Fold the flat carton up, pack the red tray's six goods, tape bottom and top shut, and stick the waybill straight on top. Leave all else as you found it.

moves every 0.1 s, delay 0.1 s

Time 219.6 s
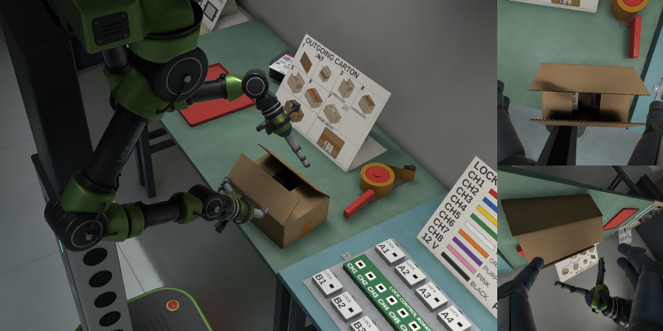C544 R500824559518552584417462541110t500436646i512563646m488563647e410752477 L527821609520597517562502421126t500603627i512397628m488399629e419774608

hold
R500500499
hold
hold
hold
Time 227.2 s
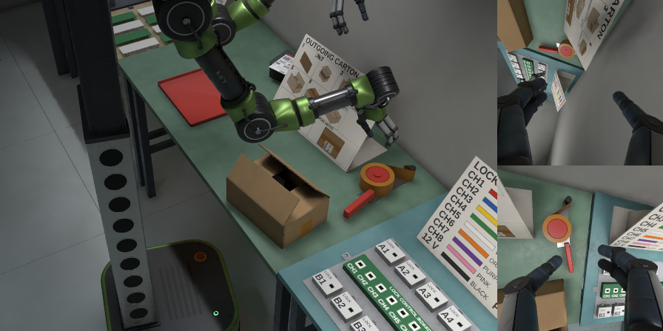C544 R595809606537593501564475428053t500465646i512534647m488534647e502765573 L580765686538583459567505574100t500559646i512442647m488442647e475764679

R498522499e502522500 L498521499e501522500
R499528500e502525500 L499528500e500526500
R500531500e502526500 L499532500e499528500
R499531500e501527500 L499532500e499528500
R499529500e501527500 L499529500e500527500
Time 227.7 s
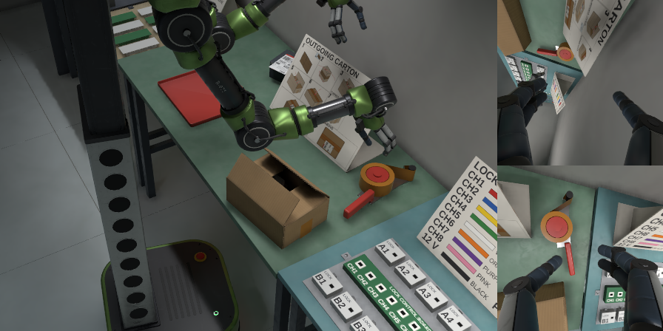C544 R595820606537593501565475428053t500465646i512534647m488534647e502775573 L580775686538583459567505574100t500559646i512442647m488442647e475774679

R498526500e502527500 L499526500e502526500
R499525500e502526501 L499525500e502526501
R499526500e502526501 L499525500e502526500
R499526500e502526500 L499526500e502526500
R499527499e502526500 L499527499e501527500
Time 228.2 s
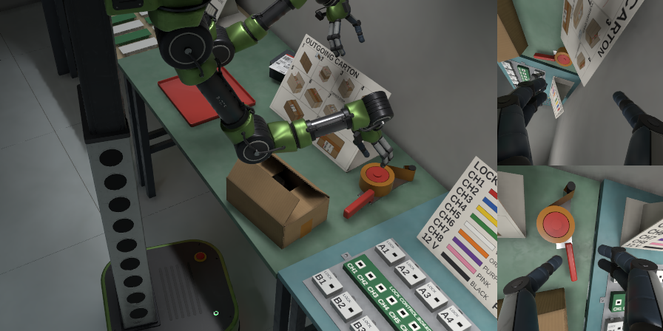C544 R595831606537593501564475428053t500465646i512534647m488534647e502787573 L580786686538583459567505574100t500559646i512442647m488442647e475786679

R499526499e502526500 L499526499e501527500
R499526499e502526500 L498525499e501526500
R499525500e502526501 L498525500e502526500
R499525500e502526501 L498525500e502526501
R499522500e502526501 L499523500e503526501
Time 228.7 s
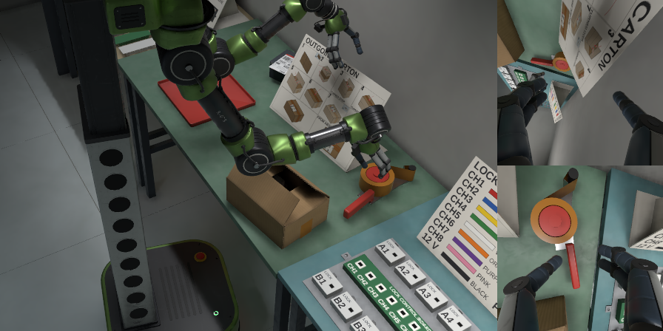C544 R595842606537593501564475428053t500465646i512534647m488534647e502798573 L580797686538583459567505574100t500559646i512442647m488442647e475797679

R499517500e502523501 L499517500e504522501
R499510500e502515501 L499510500e504514501
hold
hold
hold
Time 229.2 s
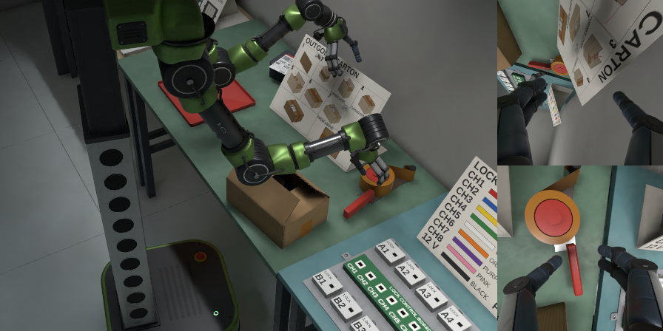C544 R595848606537593501564475428053t500465646i512534647m488534647e502804573 L580803686538583459567505574100t500559646i512442647m488442647e475803680

R500505500498500507500
R500510501496500514500
R501513501495500518500
R501513501495501518500
R500509501496501513500
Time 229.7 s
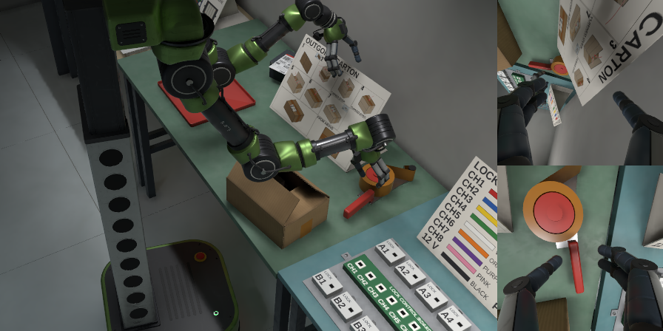C544 R595851606523597497568482429053t500465646i512534647m488534647e511799575 L580803686538583459567505574100t500559646i512442647m488442647e475803680

hold
hold
hold
hold
hold
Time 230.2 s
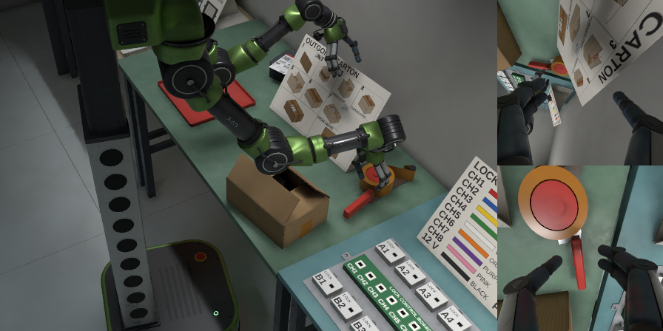C544 R595853607515599494568486428053t500465646i512534647m488534647e515796576 L579803686538583459567505574100t500559646i512442647m488442647e475803680

R500514499502499505500t500506500i500495500m500495500
R501527499503498510500
R501535499504498513500i500495500m500495500
R500535499504499511500t500506500i500494500m500495500
R499529499503500507500t500506500i500494500m500495500
